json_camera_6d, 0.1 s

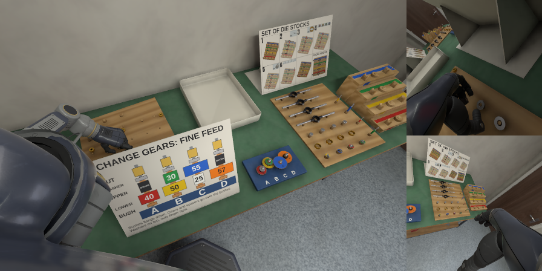R 527 51 313, 0 56 83, 40 -76 52, 96, tips 15 -12 123, 21 106 124, 4 106 125, -13 107 122, -28 104 102. L -332 69 798, 0 57 82, -100 1 -1, 18, tips 17 -24 106, 17 -70 107, 7 -43 74, -10 -40 66, -22 -39 60. Base. Head 24 56. Camera 739, 0 -56 -83
{"right": {"position": [0.527, 0.051, 0.313], "rotation": [-0.916, -0.332, 0.225, 0.401, -0.756, 0.518], "gripper": 0.096, "thumb": [0.015, -0.012, 0.123], "index": [0.021, 0.106, 0.124], "middle": [0.004, 0.106, 0.125], "ring": [-0.013, 0.107, 0.122], "little": [-0.028, 0.104, 0.102]}, "left": {"position": [-0.332, 0.069, 0.798], "rotation": [0.014, 0.824, -0.566, -1.000, 0.011, -0.009], "gripper": 0.018, "thumb": [0.017, -0.024, 0.106], "index": [0.017, -0.070, 0.107], "middle": [0.007, -0.043, 0.074], "ring": [-0.010, -0.040, 0.066], "little": [-0.022, -0.039, 0.060]}, "base": [0.000, 0.000, 0.000], "head": [0.411, 0.970]}

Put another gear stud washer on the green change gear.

{"right": {"position": [0.527, 0.051, 0.313], "rotation": [-0.916, -0.331, 0.226, 0.401, -0.755, 0.519], "gripper": 0.096, "thumb": [0.015, -0.012, 0.123], "index": [0.021, 0.106, 0.124], "middle": [0.004, 0.106, 0.125], "ring": [-0.013, 0.107, 0.122], "little": [-0.028, 0.104, 0.102]}, "left": {"position": [-0.331, 0.078, 0.811], "rotation": [0.005, 0.824, -0.567, -1.000, 0.003, -0.004], "gripper": 0.019, "thumb": [0.017, -0.023, 0.106], "index": [0.016, -0.070, 0.107], "middle": [0.007, -0.043, 0.074], "ring": [-0.010, -0.040, 0.066], "little": [-0.021, -0.039, 0.060]}, "base": [0.000, 0.000, 0.000], "head": [0.411, 0.970]}
